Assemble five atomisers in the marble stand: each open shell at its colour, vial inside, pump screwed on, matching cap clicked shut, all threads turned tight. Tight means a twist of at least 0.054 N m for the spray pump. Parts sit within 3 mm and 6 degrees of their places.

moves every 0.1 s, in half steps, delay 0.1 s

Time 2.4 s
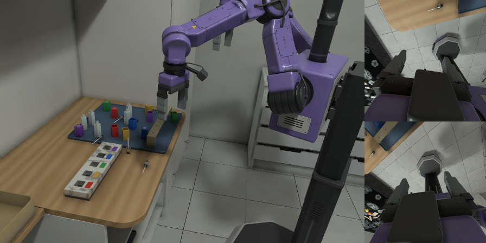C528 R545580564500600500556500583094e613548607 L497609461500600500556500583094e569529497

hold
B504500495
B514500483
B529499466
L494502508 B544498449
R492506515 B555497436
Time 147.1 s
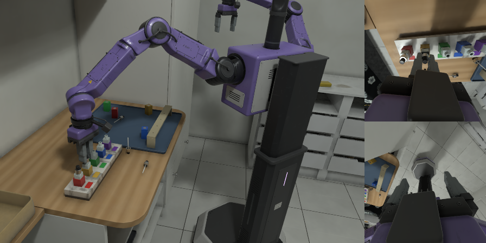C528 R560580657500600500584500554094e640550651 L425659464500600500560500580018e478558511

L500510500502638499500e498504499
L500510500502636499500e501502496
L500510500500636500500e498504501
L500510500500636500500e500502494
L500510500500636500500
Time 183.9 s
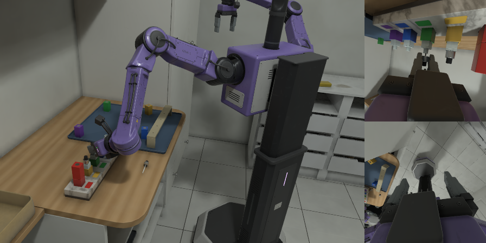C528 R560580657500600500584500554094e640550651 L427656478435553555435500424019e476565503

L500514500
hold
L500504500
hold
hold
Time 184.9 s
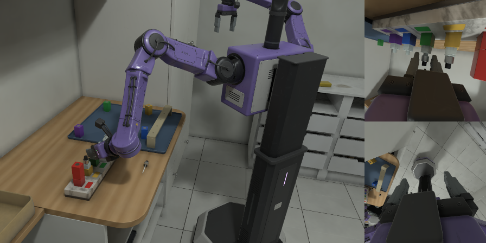C528 R560580657500600500584500554094e640550651 L428659478435553555435500424032e476567502

L500500500499498498500
L500500500494496493500
L498498501489490484500
L498498501481486476500
L499496502477480469500
L499498502475478463500
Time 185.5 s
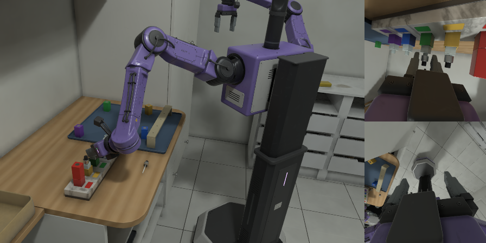C528 R560580657500600500584500554094e640549651 L427659478437561548439500421032e475563509

L500498500475478461500
L500498500477478461500
L499498498477478461500e495496593
L500496500479478460500
L500496500478478458500
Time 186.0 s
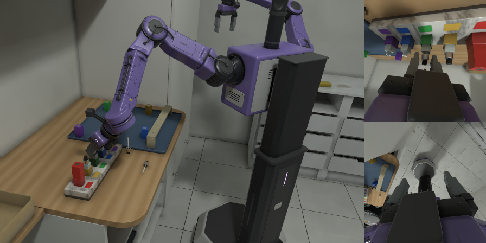C528 R560580657500600500584500554094e640550651 L427658478450582528452500412032e474560527

L500496500480478458500
L500496500482476457500
L500496500484476457500
L502496499484476457500
L502496499486478456500e490538538
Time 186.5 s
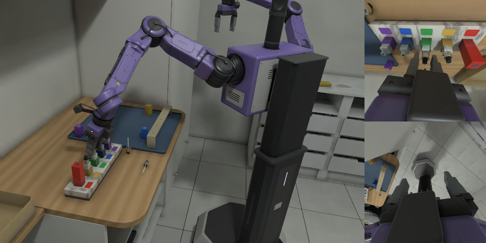C528 R560580657500600500584500554094e640550651 L427658478471595511465501406032e474563537

L502496501487480460500
L502496499490482465500
L501498502494472472500
L500498500499448482500
L500498500500422492500e496512499
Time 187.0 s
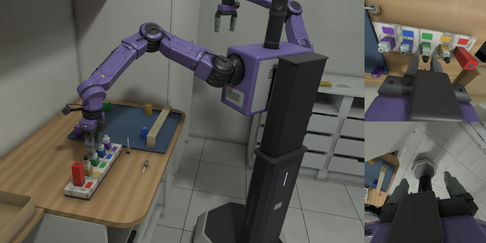C528 R560580657500600500584500554094e640549651 L427657478498600501482500402032e472570542

L502498499499404498500
L502500499500408500500
L500500500500434500500
hold
hold
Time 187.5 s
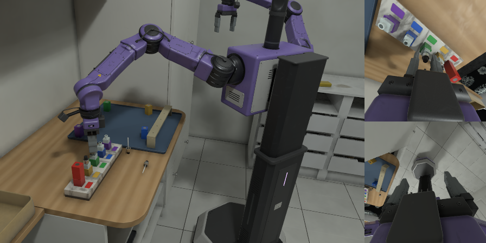C528 R560580657500600500584500554094e640550651 L427657478500600500536500407032e472570542

hold
hold
L502510501
L502518501500500500478
L502520501
hold
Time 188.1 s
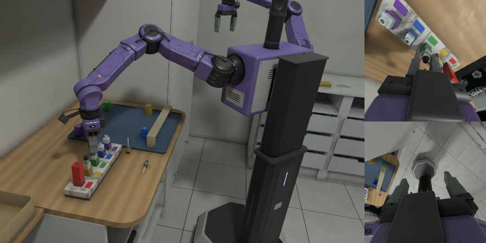C528 R560580657500600500584500554094e640550651 L428658478500600500538500408018e472571542

hold
L498512499500508500500
L498512499500546500500e498506501
L500512500500590500500e498506501
L500510500502626499500e498506499
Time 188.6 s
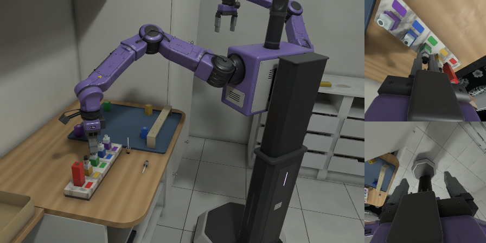C528 R560580657500600500584500554094e640550651 L428658478499600500528500404018e472571542

L500510500501644498500e499502498
L498510501501650498500e499502498
L498510501499650498500e499502498
L500510500500650500500e499502498
L500510500500650500500e499500496
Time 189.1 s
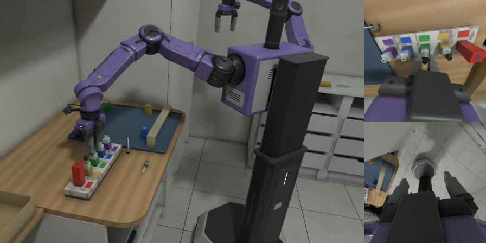C528 R560580657500600500584500554094e640550651 L428659478500600500437500422018e472571542

L500510500502652499500e499500496
L498510501501652498500e499500496
L498510501501652498500e499500496
L500510500500650500500e499500496
L500510500500650500500e499500496
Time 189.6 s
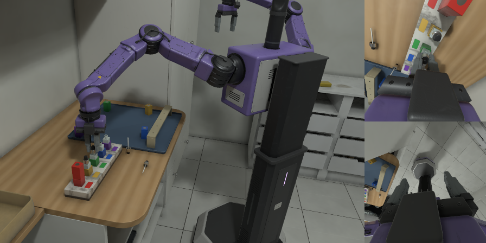C528 R560580657500600500584500554094e640550651 L428659478500600500400500503018e472571542

L500510500500650500500e499500496
L500510500499650498500e499500496
L500510500499652498500e499500496
L500510500499652498500e499500496
L500510500502652499500e501498496
